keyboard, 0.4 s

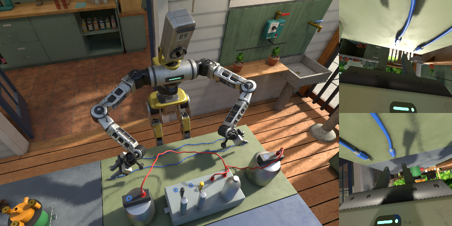R -312 956 477, -73 65 -21, 27 0 -96, 34. L 453 957 697, 73 65 21, -28 0 96, 34. Base. Camera 1016, -1 72 70, 100 1 0

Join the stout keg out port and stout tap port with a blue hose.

R> f5 j1 L> d1 f4 w1
